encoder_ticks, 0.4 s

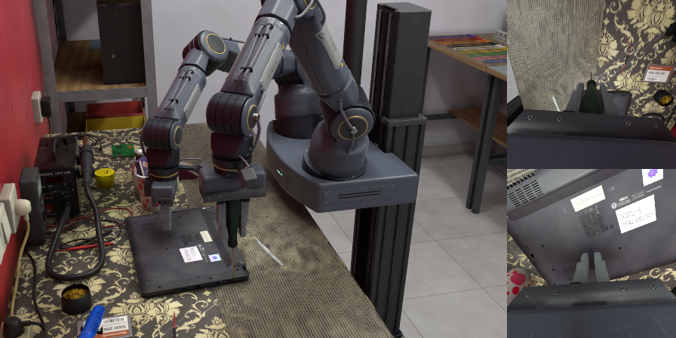R joints -31 84 25 49 -45 69 -107, 492 206 55, 0 0 -100, 21 98 0, 9. L joints -5 31 -60 88 16 60 37, 397 507 194, 0 0 -100, 100 1 0, 26. Torso joints 498. Base. Camera 588 1452 747, -22 -89 -41, -97 23 1
1696,3005,2338,2607,1534,2838,835,9,1994,2402,1363,3050,2225,2730,2464,26,498,0,0,2048

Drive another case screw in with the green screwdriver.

1710,3003,2360,2654,1499,2816,638,10,1994,2402,1363,3050,2225,2730,2464,0,498,0,0,2048
